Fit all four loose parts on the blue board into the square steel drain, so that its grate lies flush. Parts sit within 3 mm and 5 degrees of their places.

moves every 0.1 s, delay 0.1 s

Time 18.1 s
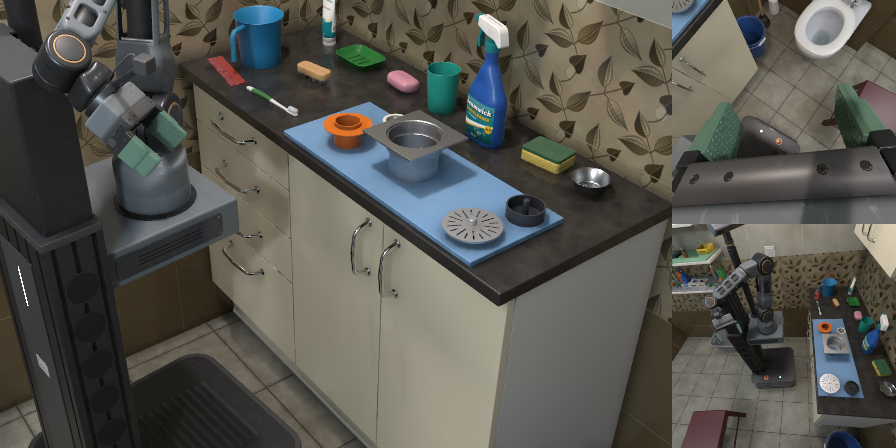C534 R434664542573563475478487403094e414613635

hold
B505500495
B518500484
B533499471
B540499464
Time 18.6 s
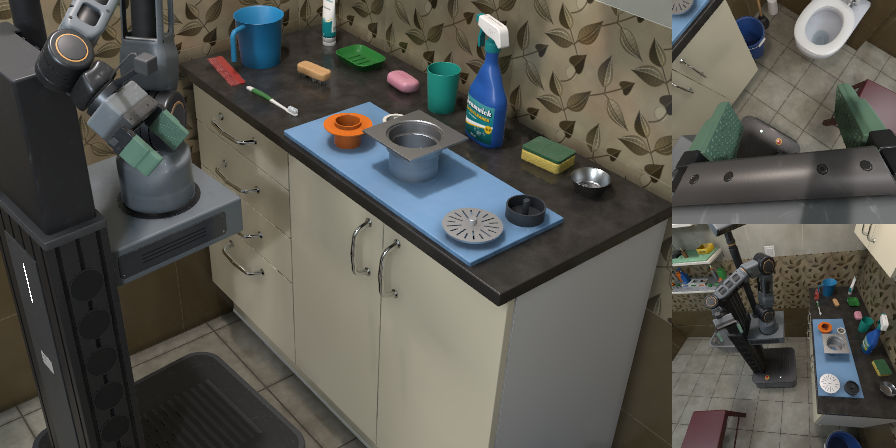C534 R435664543573563473476487404094e417613637

B535499469
B521500482
hold
hold
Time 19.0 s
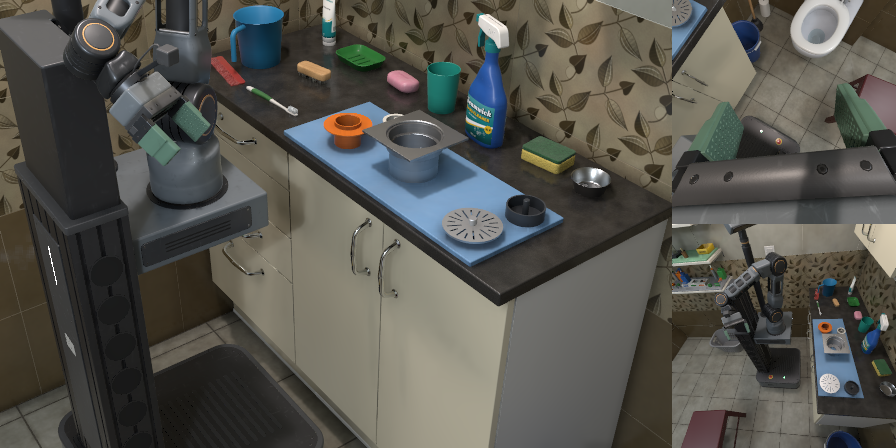C534 R441664549570563467469487406094e430613644

hold
hold
hold
hold
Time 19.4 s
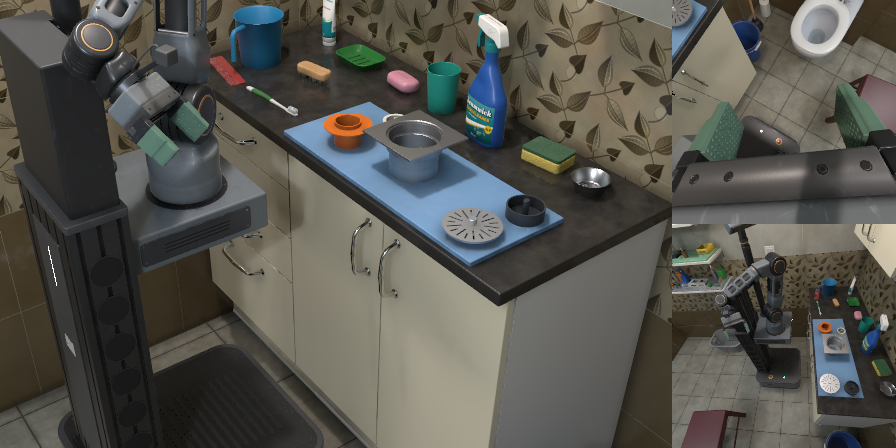C534 R441664549570563468469487406094e430613644

R508502503500500500460
R516504506500500500460
R526507510500499501460
R534509513500498502500
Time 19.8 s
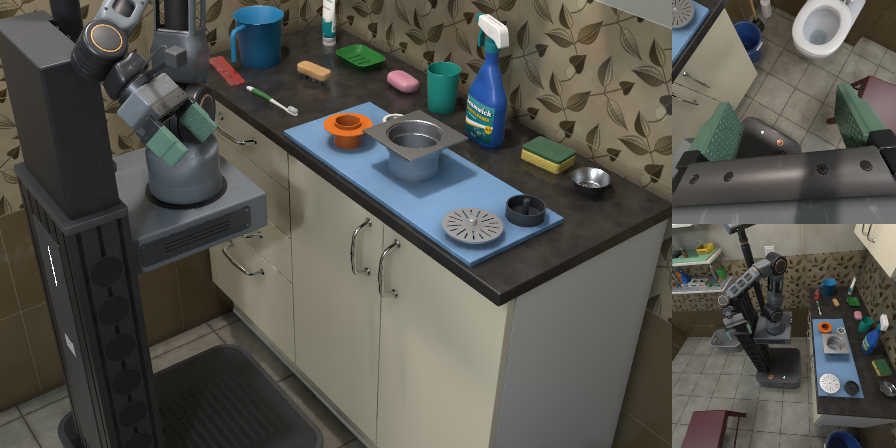C534 R445665550570563468469487406092e430613646

R542512516501497504460
R548514519501496505460
R552515520502495506461
R552515520502495506500
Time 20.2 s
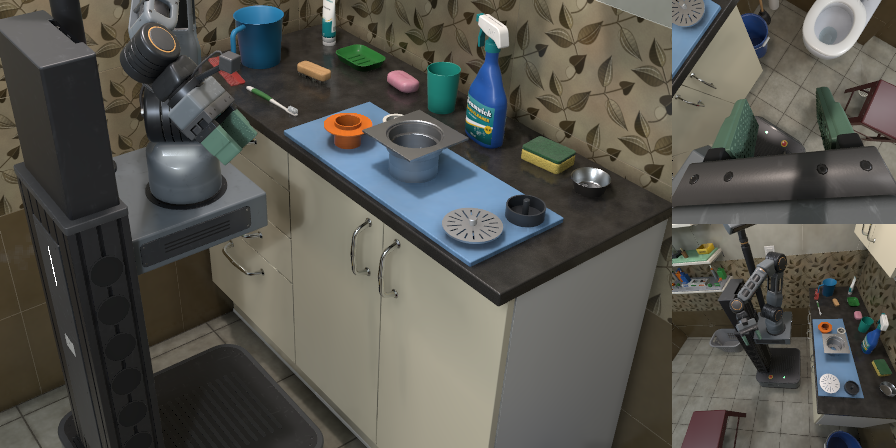C534 R463670557568568472474486404056e423615653

R552514520501495507500
R552514520501494507500
R552514520502494506500
R552515519502495506500
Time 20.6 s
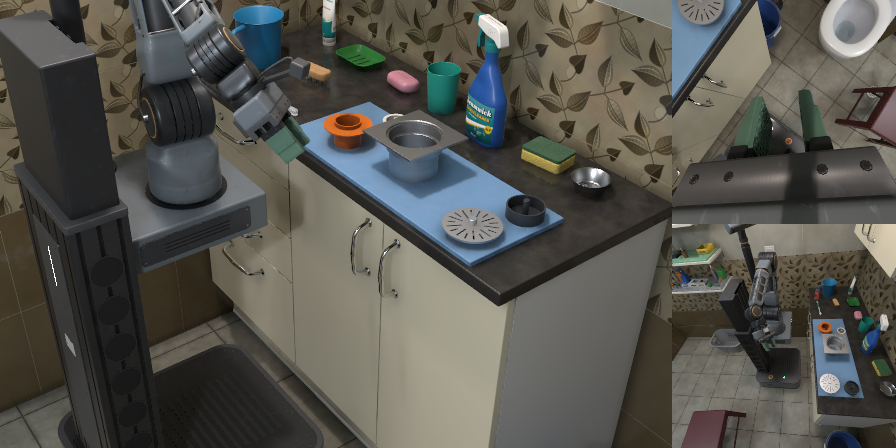C534 R485676565562575479483487402030e413614647

R553515520502495506500
R552514520502494506500
R553514520502494507500
R553515520502495507500
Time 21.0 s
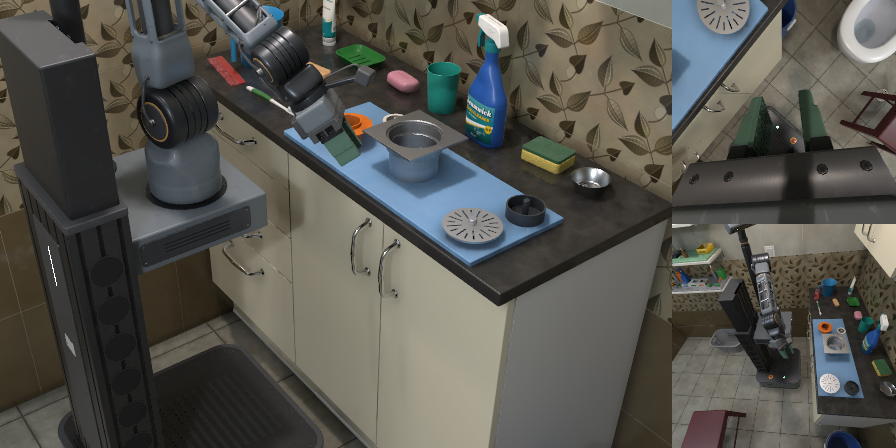C534 R506683574556582486492488401030e416611633

R553515520502495506500
R553515520502494506500
R553515520502494507500
R553515520502495507500
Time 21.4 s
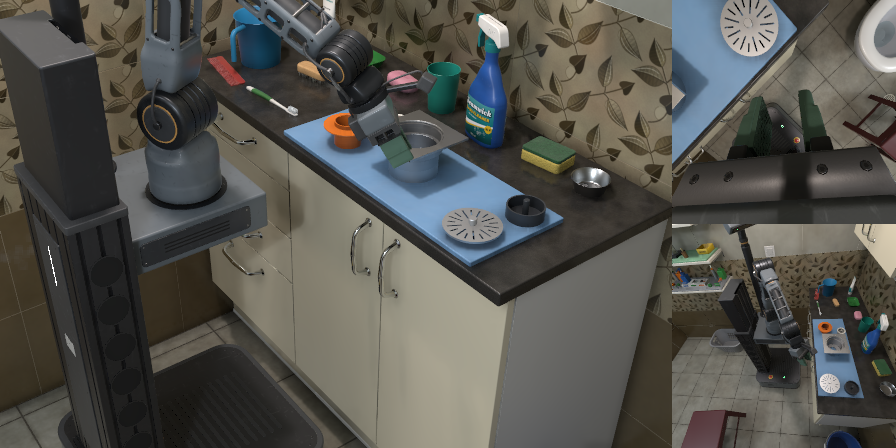C534 R528689582549587492501491400030e432611621

R553515519501495506500
R552515519502495506500
R552516519502495507500
R552516519502495507500
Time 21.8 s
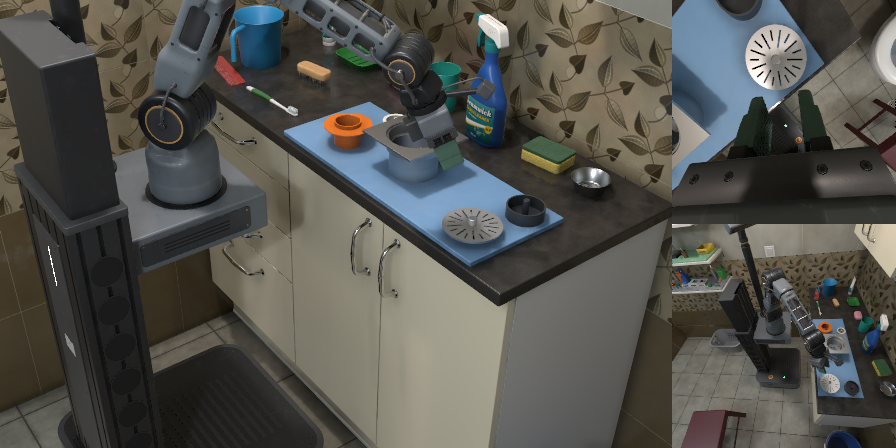C534 R550695590540592498509494401030e452616616

R552518519502494506500
R551519519502494506500
R550521518502495506500
R550523517501496506500
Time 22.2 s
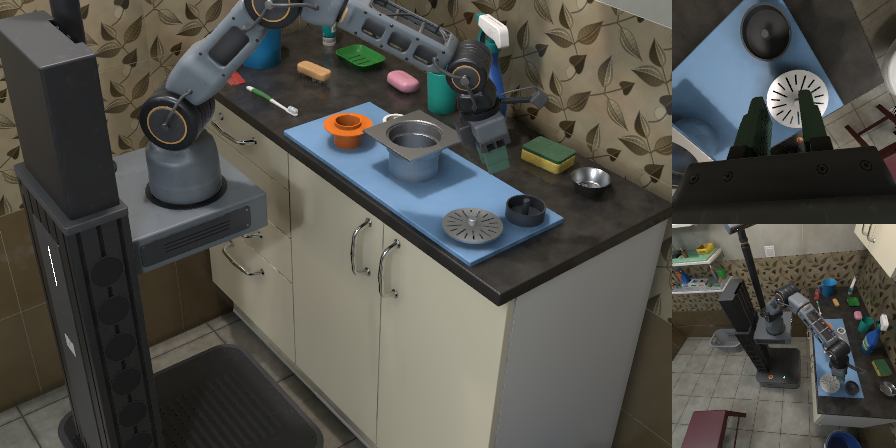C534 R571702598531595503517497402030e473629614

R542525515501497504500
R533525511501498502500
R521522507
R511518503
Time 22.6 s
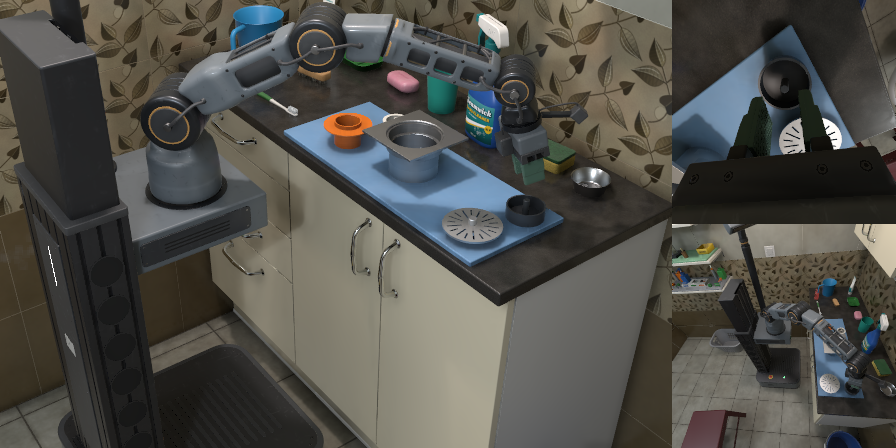C534 R587712604525597506521500402030e491648615

R504509501
hold
R500500499
hold
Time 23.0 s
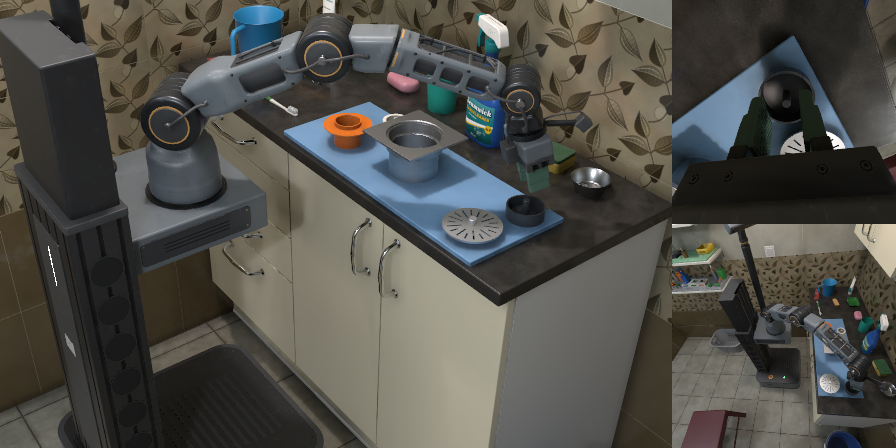C534 R589716605526596506521500402030e493653615

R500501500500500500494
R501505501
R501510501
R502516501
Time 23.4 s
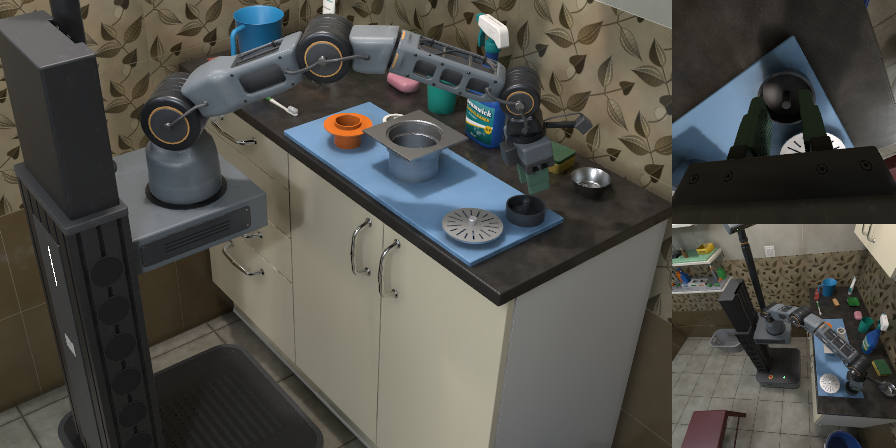C534 R589717605526596506521500402030e494654615

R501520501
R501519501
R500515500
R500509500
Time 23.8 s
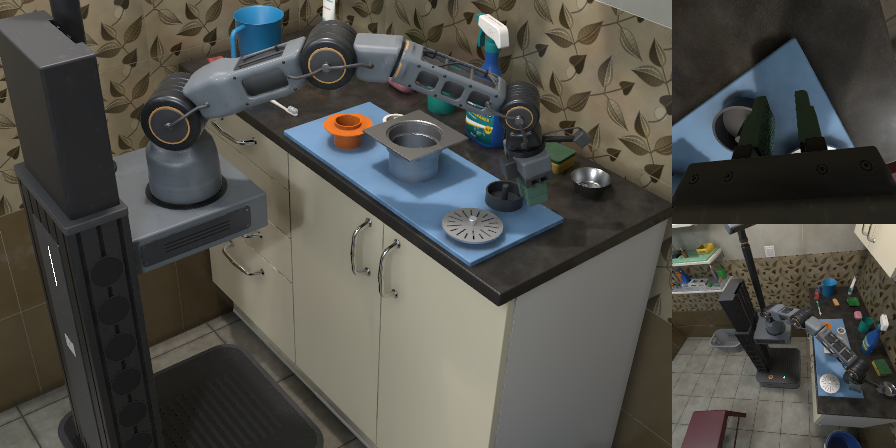C534 R590725605526597506521500402024e495656615

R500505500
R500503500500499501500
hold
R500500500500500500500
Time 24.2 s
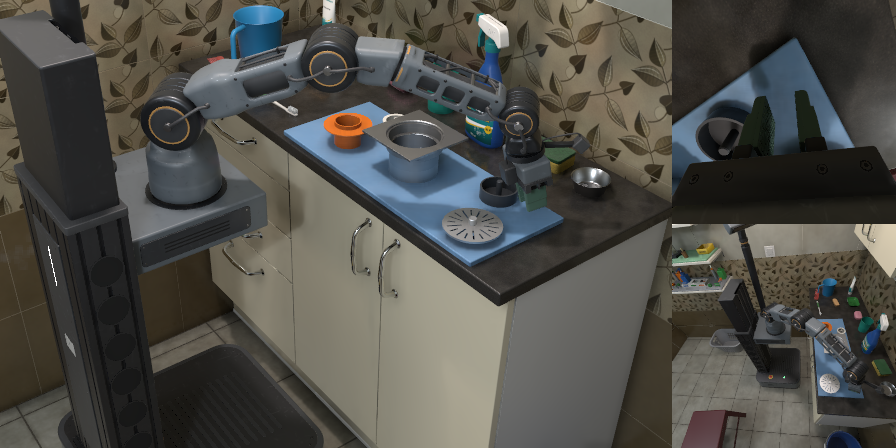C534 R590727605525597506522500402024e496658615

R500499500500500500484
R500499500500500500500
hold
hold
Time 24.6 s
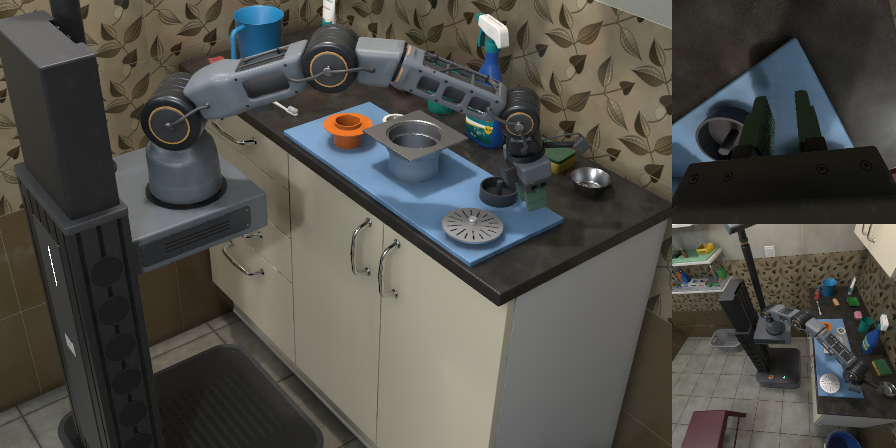C534 R590727605525597506522500402020e496658615

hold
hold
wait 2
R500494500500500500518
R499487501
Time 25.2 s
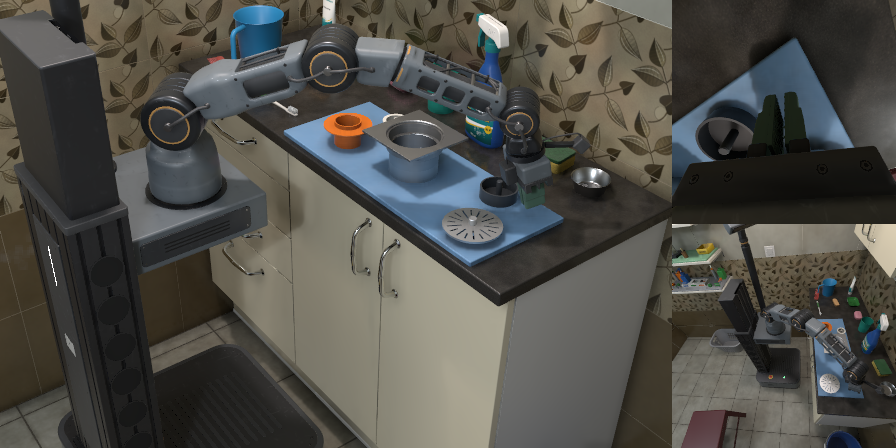C534 R590727605525597506522500402006e496658615

R497480504500498500500
R494477509500497500500
R489480520500496500500
R483486530499496501500
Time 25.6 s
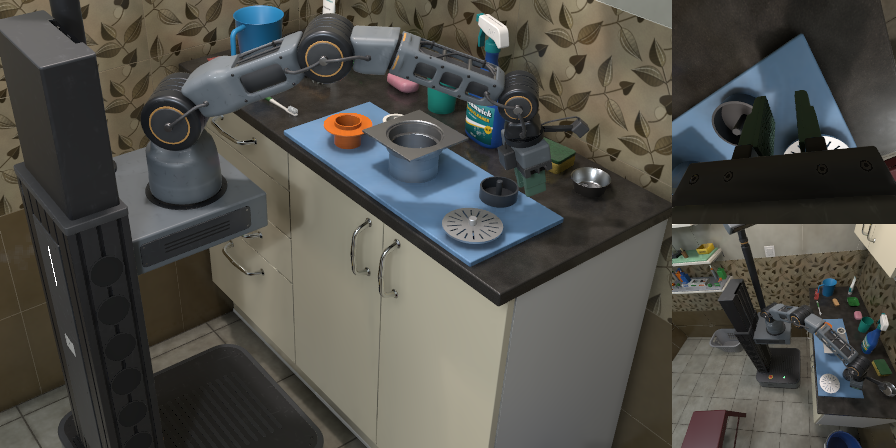C534 R588718607525597506524500403024e494654616

R479498536499495501500
R480508533500495501500
R487516521
R495518509
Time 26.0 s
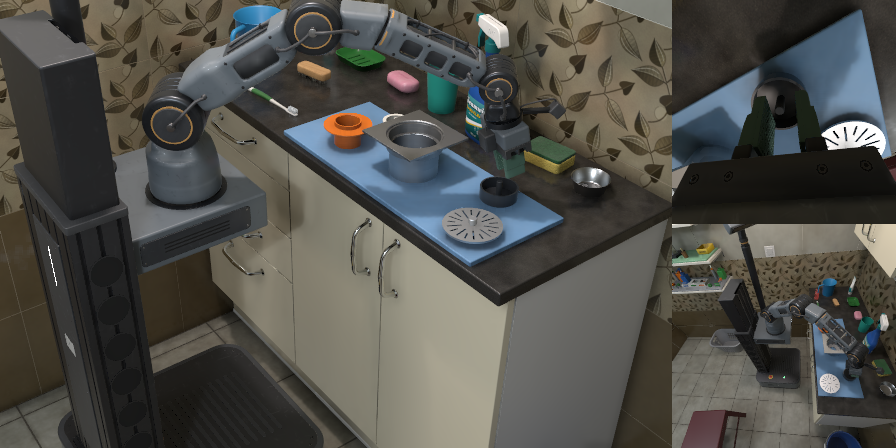C534 R580719621523597507531500405024e488644622

R499519502
R500515500
R500510499
R500507500
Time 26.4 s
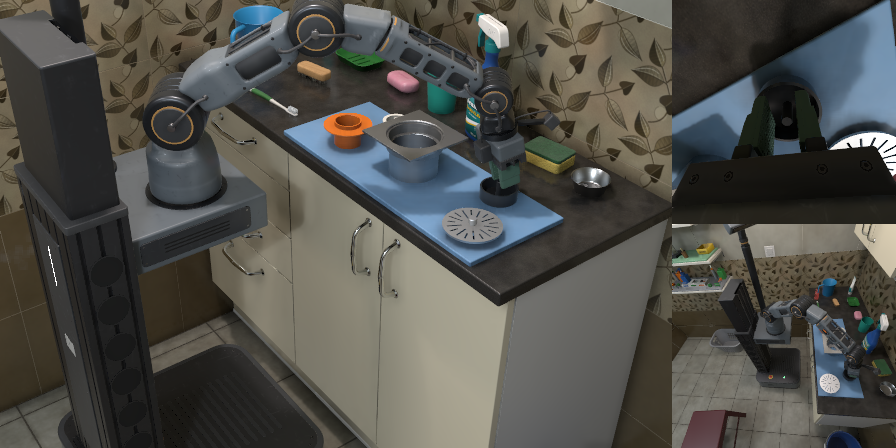C534 R580725622523597508531500405024e489645622

hold
hold
R500500500500499500484
hold
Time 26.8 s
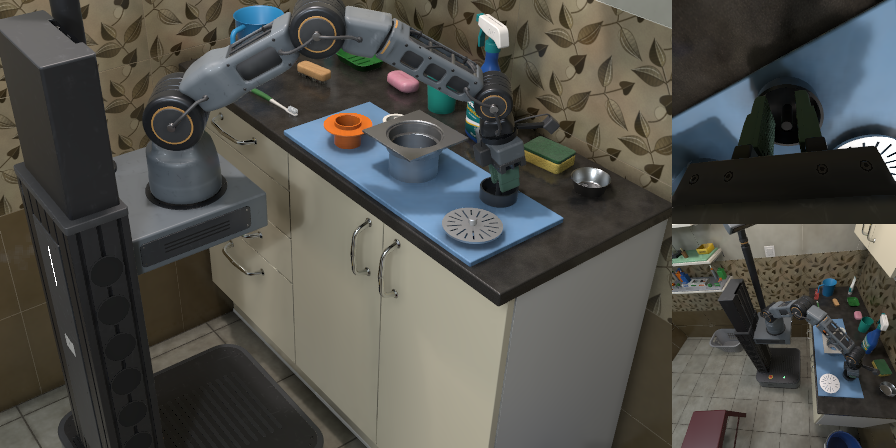C534 R580727622523597508531500405024e490646622

R500500500500500500500
hold
hold
hold
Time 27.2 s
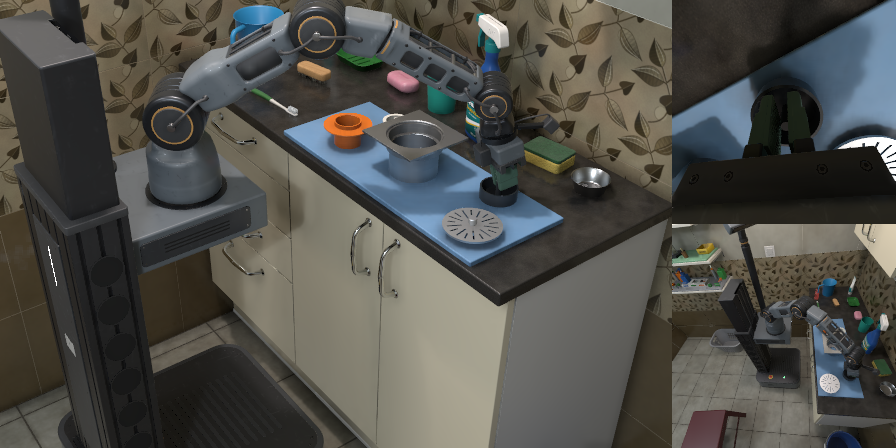C534 R580727622523597508531500405011e490646622

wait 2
R500492500
R499483500
R498472501500499500500
R495466503500497500500
R489459508500494500500
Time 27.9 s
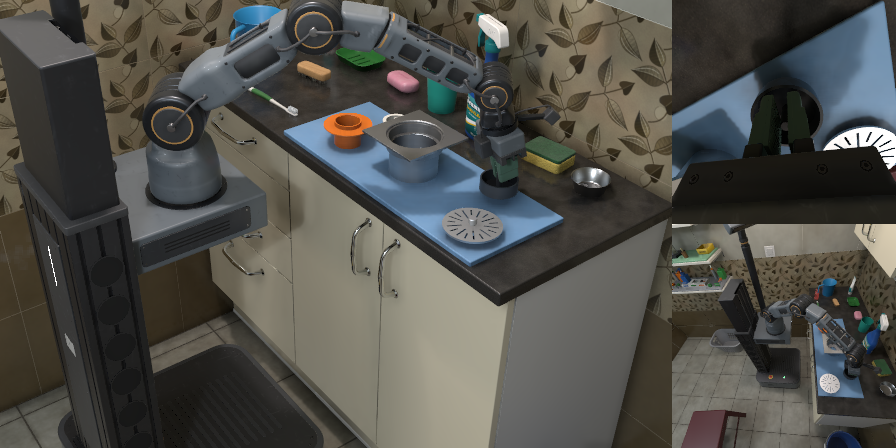C534 R579721622523597508532500405011e488643622

R480457513500491500500
R470463520500490500500
R462474524500490500500
R457485528500491500500
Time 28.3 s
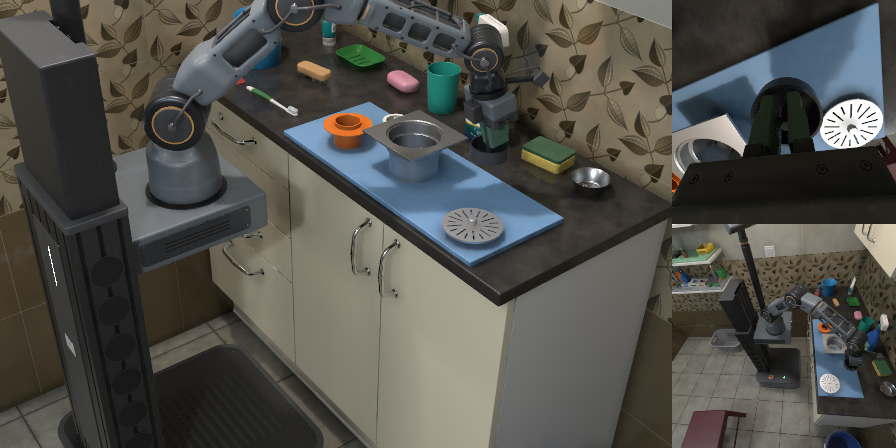C534 R572704627523597510542500409011e479632624

R455493529500491500500
R454499530500490501500
R455501529500491501500
R461503525500493501500
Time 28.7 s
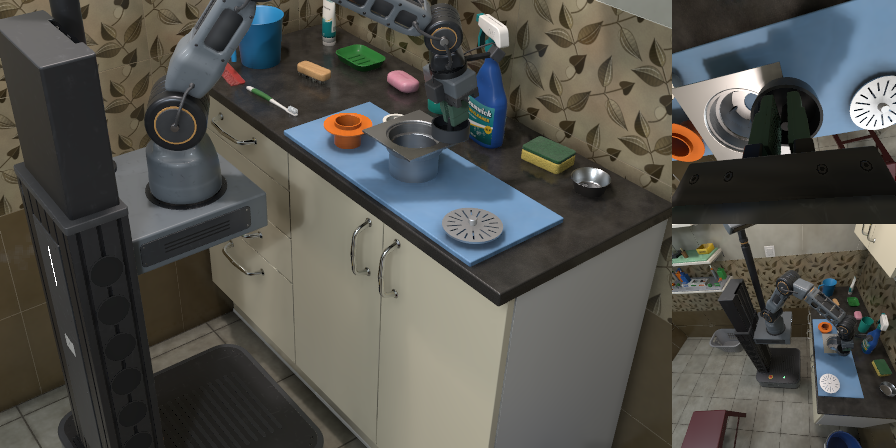C534 R553700639521597513554499416011e464621628

R469505520500496500500
R481508513
R490508507
R496505503
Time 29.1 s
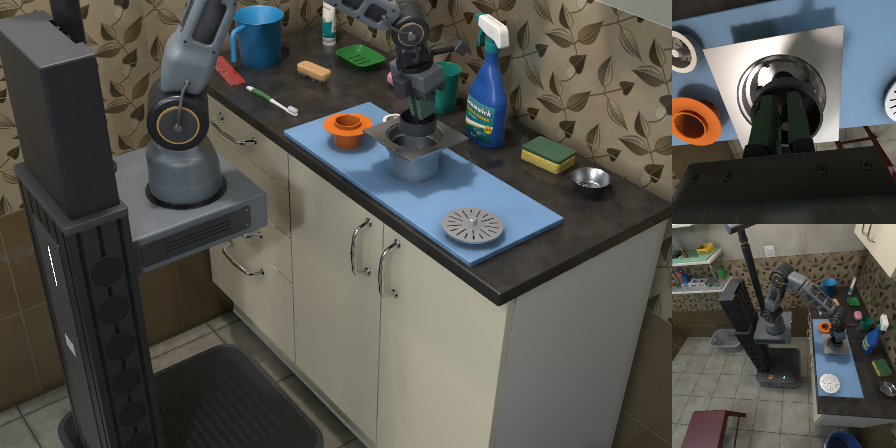C534 R540702648521597514559499420011e454616630

R499502501501499501500
R500500500
R500500499500500500500
hold
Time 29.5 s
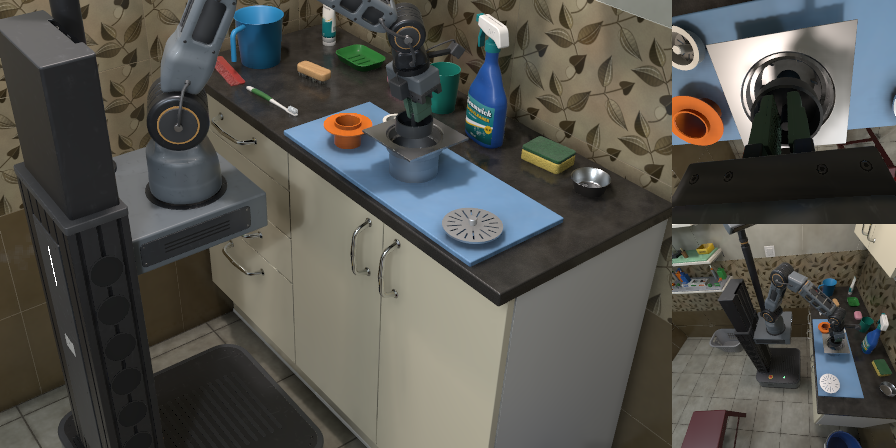C534 R539703649520597515560500420011e454616630

R500500500
hold
R502501501
R503503501
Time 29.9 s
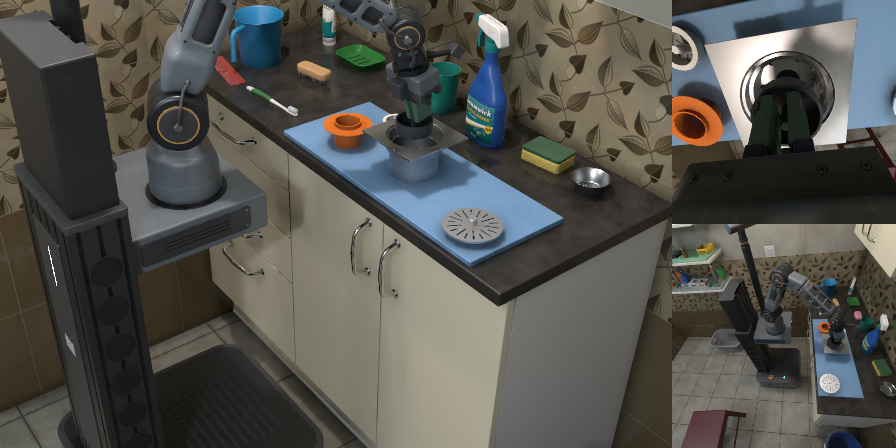C534 R539704649520597515560500420011e454616630

R502511501
R501520500
R500524500
R500524500
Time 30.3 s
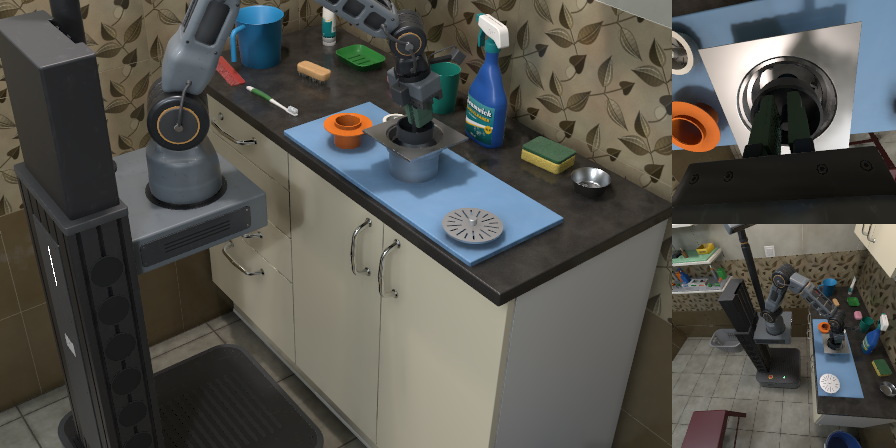C534 R540708649520597515560500420011e457618631

R499524500
R499524500
R500524500
R500522500
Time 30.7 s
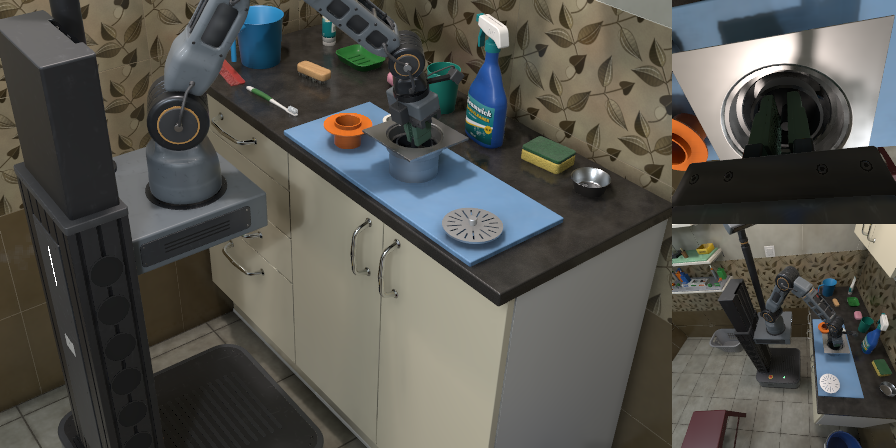C534 R540718649520597515560500420011e462620631

R500516500
R500508500
R500503500
R500502500
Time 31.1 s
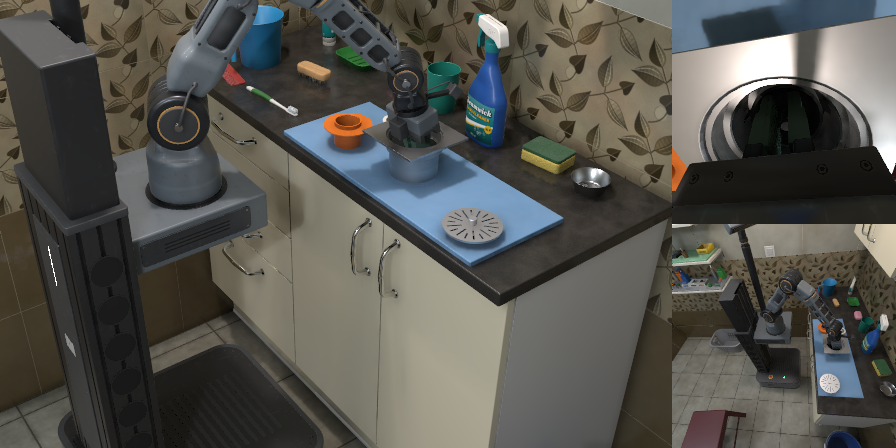C534 R540725649520597515560500420011e465622632

hold
hold
R500500500
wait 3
R500500500500500500509
hold
hold
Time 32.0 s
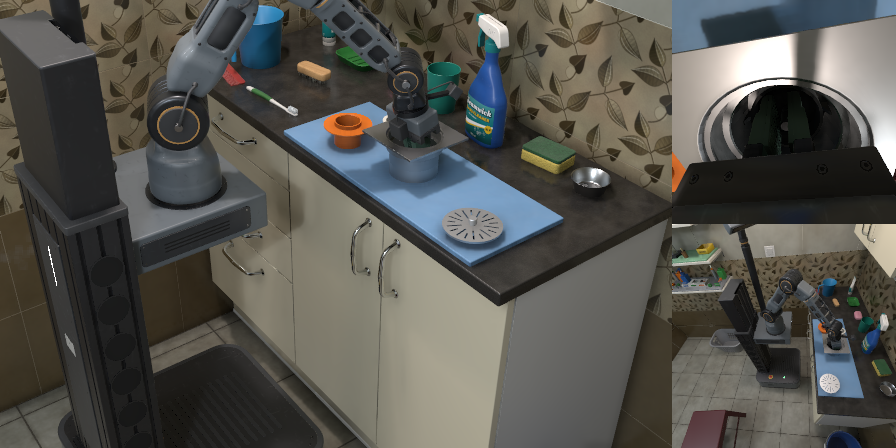C534 R540725649520597515560500420011e466622632

hold
hold
hold
R500493500
R500485500
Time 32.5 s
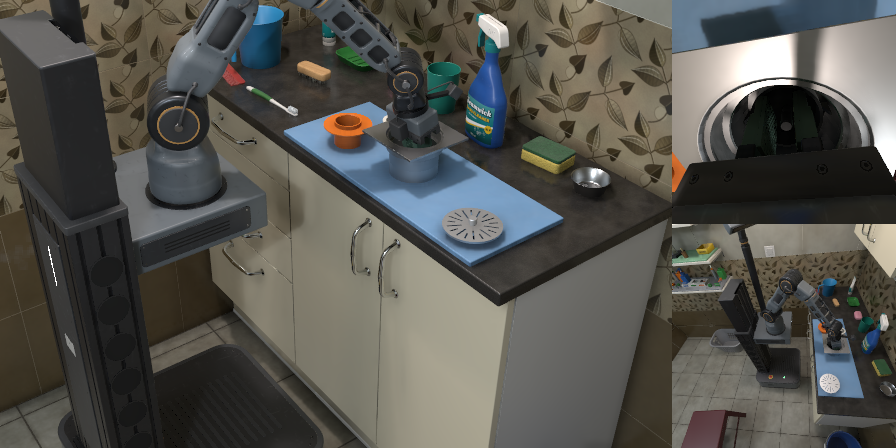C534 R540725649520597515560500420020e466622632

R500474500
R499468500500499500540
R494463505502498498540
R487466511504495497540
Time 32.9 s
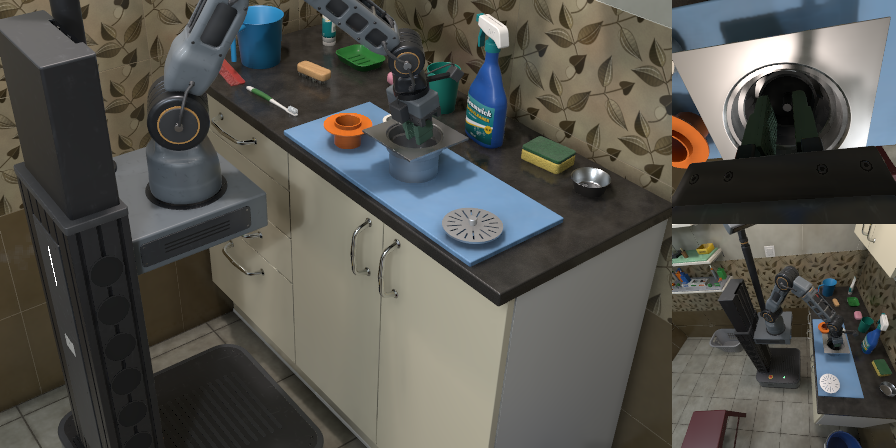C534 R540714649520597515561500420020e460619631

R479478518507492495540
R474492523509489493540
R471499526511488492540
R470499526511487492538
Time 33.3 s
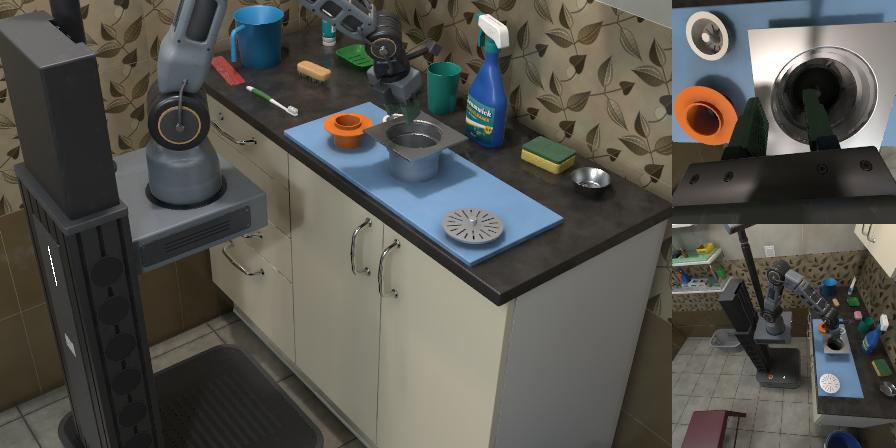C534 R531706657526593528570502429042e449614630

R470499526511487492500
R471499526511487492500
R471499525511488492500
R470500525510488492500
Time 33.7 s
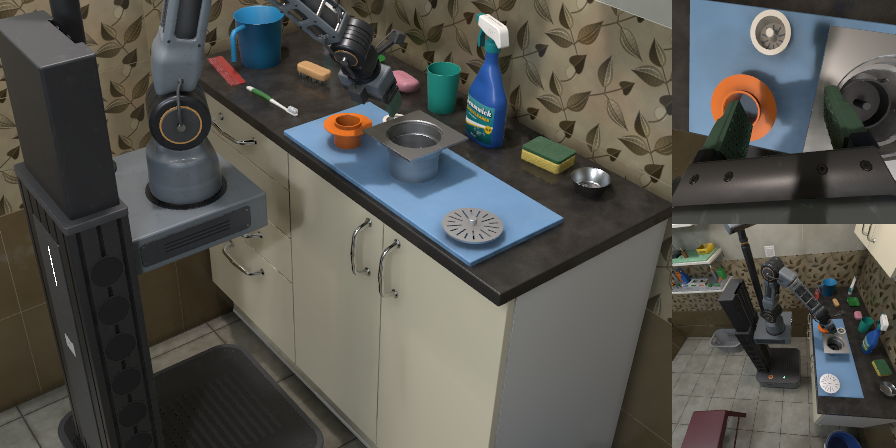C534 R518706668530583547582503443076e440612629

R473502523509489492500
R477503520508491494500
R483505515506494496500
R488506510
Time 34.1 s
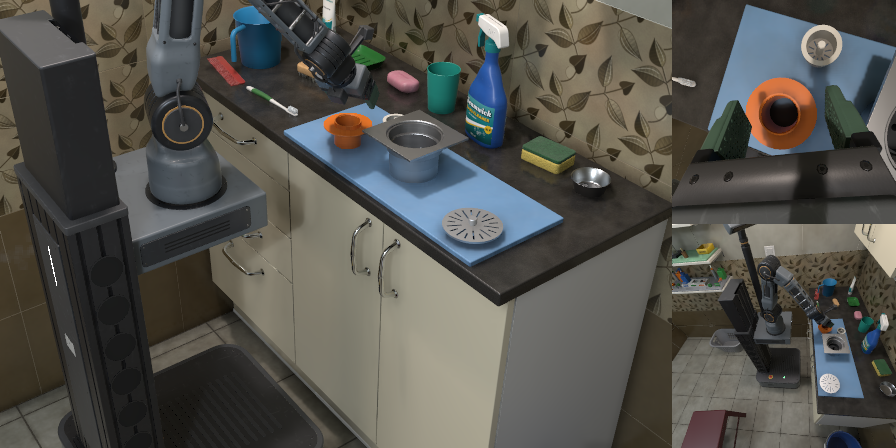C534 R508707677530574560589500455076e434611629

R494505505501498500500
hold
R500500500500500500500
hold
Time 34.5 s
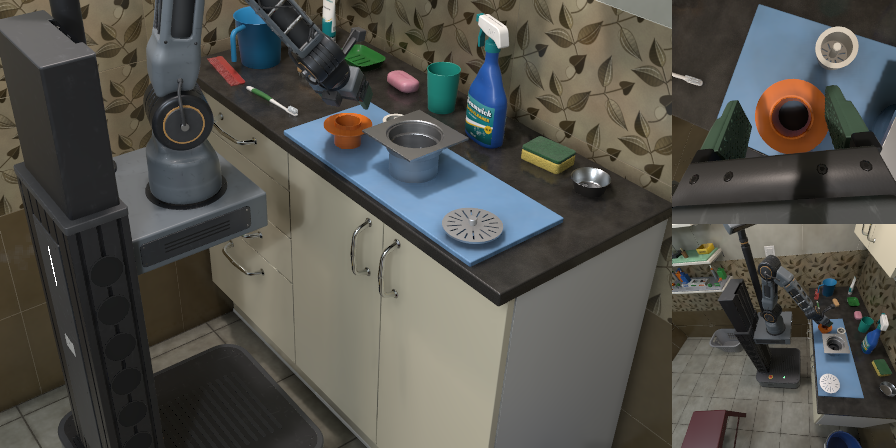C534 R505708679529573562590500457076e435611629

hold
R501505500500500500494
R502511500
R502517501
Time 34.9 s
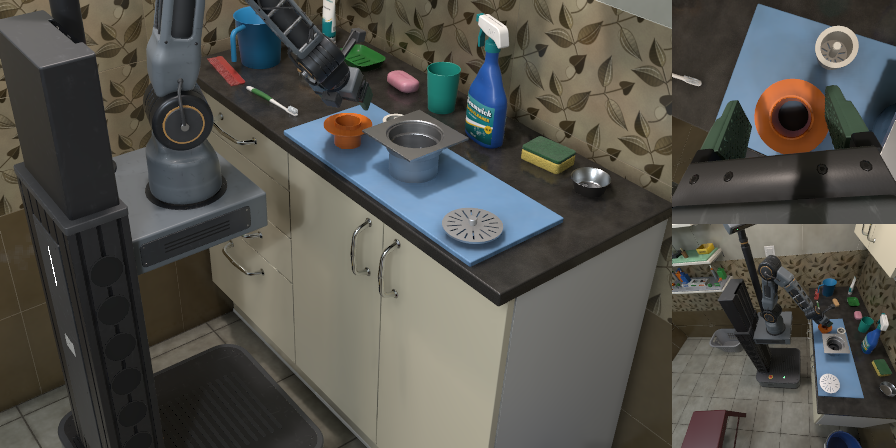C534 R505709679530573562590500457076e435611629

R501519501
R501517501
R501514500
R500510500
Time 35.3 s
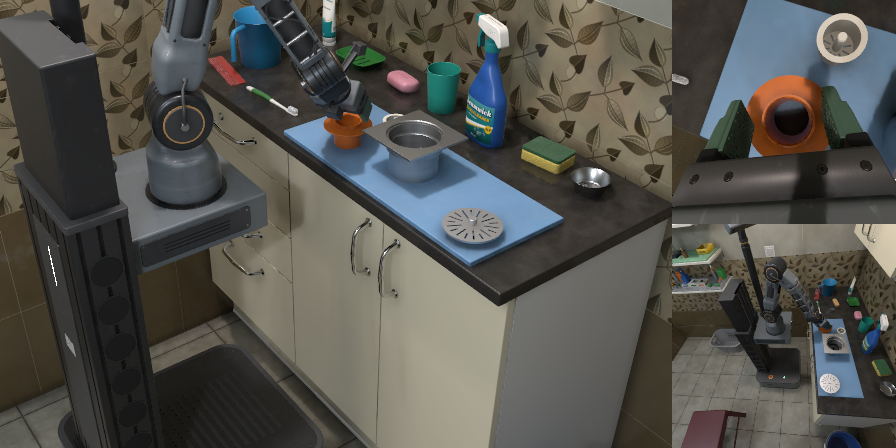C534 R506717679530573562590500457070e442613632

R500506500
hold
hold
R500500500500500500482
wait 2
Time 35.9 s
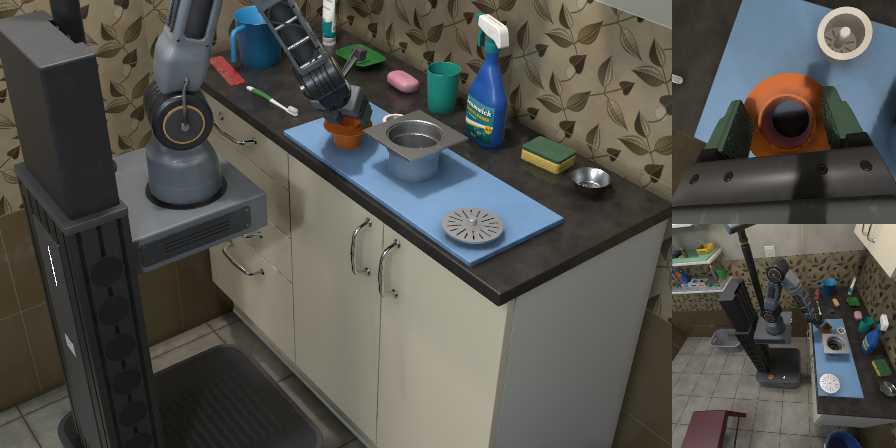C534 R506719680530573562590500457070e445613633

hold
hold
hold
hold
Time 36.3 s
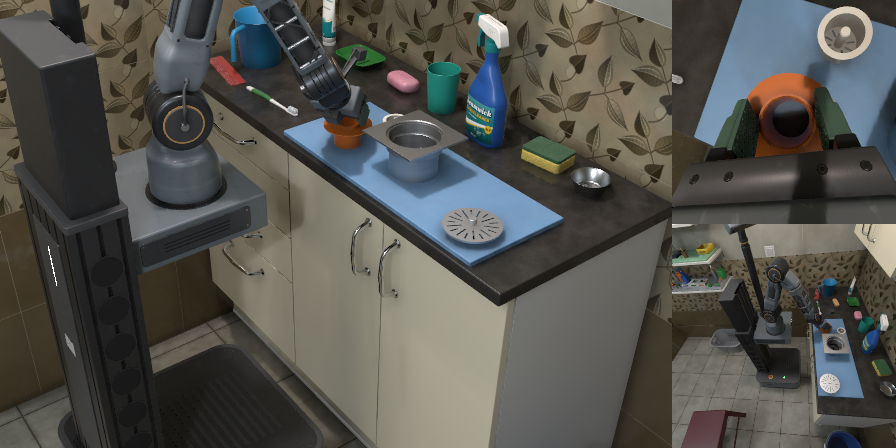C534 R506719680530573562590500457057e445613633

hold
R500492500
R500483500
R502473498
R505466495
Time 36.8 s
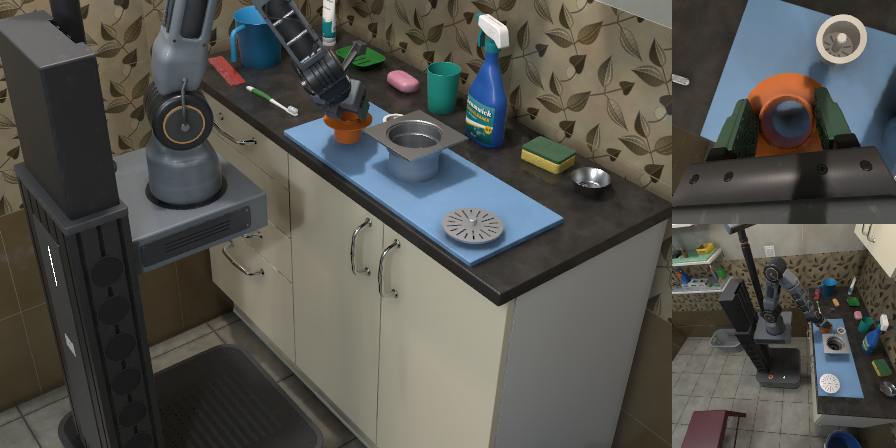C534 R506714679530573562590500457057e442612632

R513459489500501500500
R520459482500502500500
R529468474500502501500
R536479468500502501500
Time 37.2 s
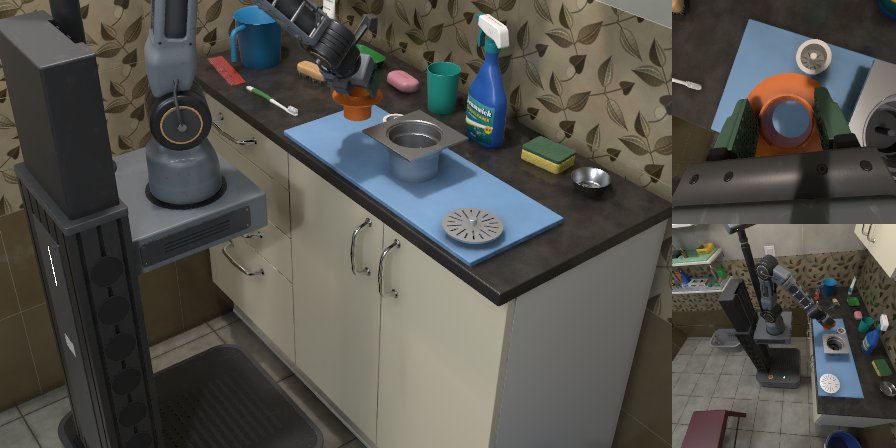C534 R512698674531573562589500455057e431611627

R540490465500502500500
R541498463500502499500
R540506464500502500500
R538512467500502500500
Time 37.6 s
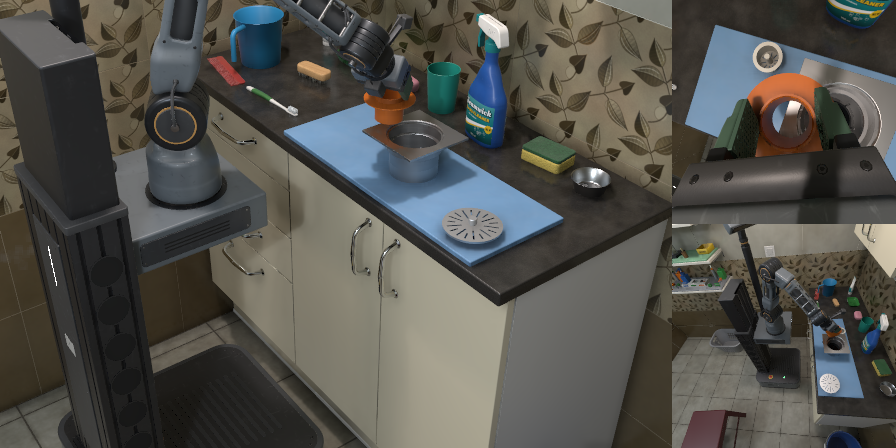C534 R528694659532573561588500453057e439612626

R527521476500502500500
R515526486
R506523495
R502516499
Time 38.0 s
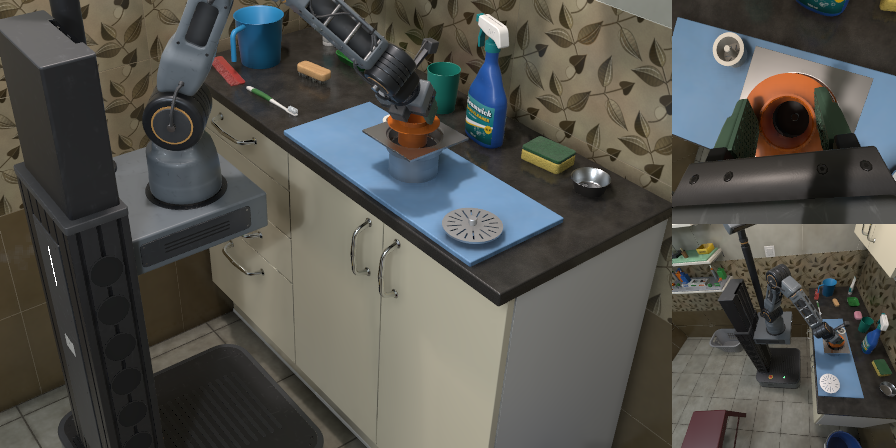C534 R538703650533573560587501451057e453616624

R499509500
R499503500
hold
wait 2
R501501501499500499500
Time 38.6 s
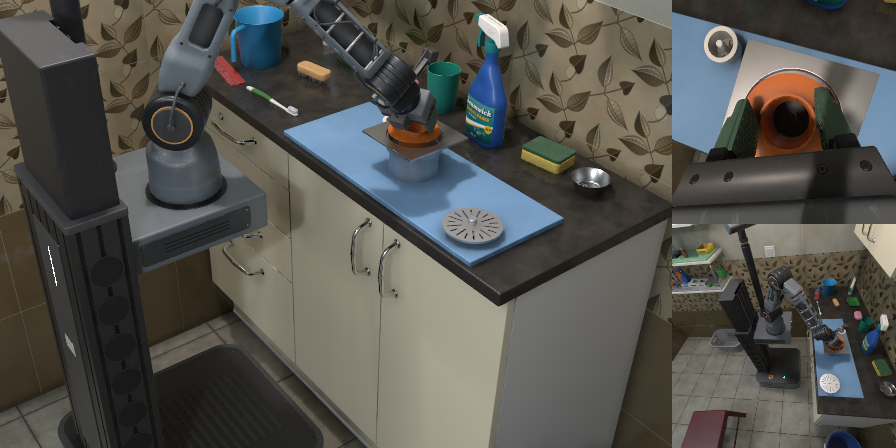C534 R538707650533573560587500451057e456617624

R501503501
R501505500
R500505500
R500505500
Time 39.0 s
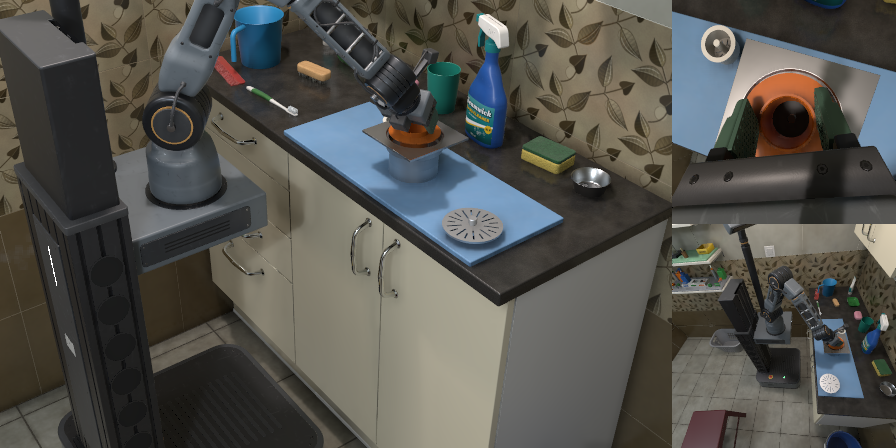C534 R539708650534573560587499451057e457617624

R500505500
R500505500
R500505500
R500505500
